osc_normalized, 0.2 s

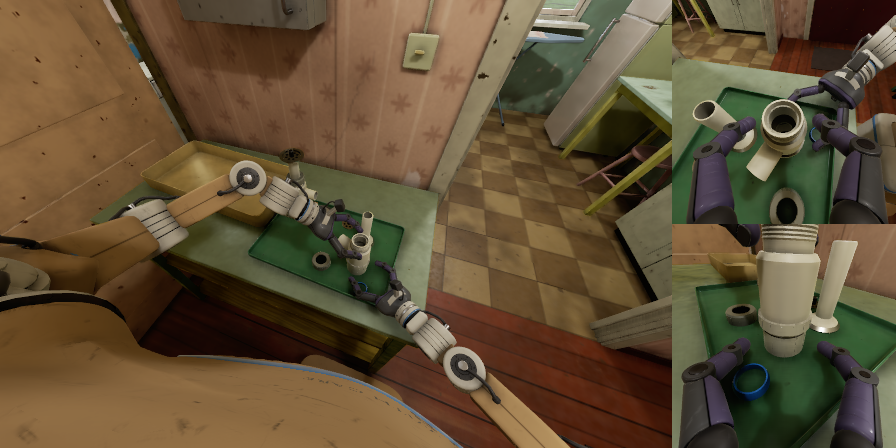R 407 58 35, 57 78 -26, 81 -59 0, 79, tips 0 -48 146, 0 47 146. L 430 98 137, 20 -75 -63, -97 -26 0, 66, tips 0 42 146, 0 -41 147. Base. Head 21 50. Camera 89 29 625, 60 23 -77, 36 -93 0

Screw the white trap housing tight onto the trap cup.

[0.000, 0.000, 0.000, 0.000, 0.000, 0.000, -0.26, 0.000, 0.000, 0.000, 0.000, 0.000, 0.000, 0.003, 0.001, 0.001, 0.168, 0.023, -0.014, -0.05, 0.000, 0.000, 0.000, 0.000, 0.000, 0.000, 0.000, 0.000, 0.000, 0.000, 0.000]
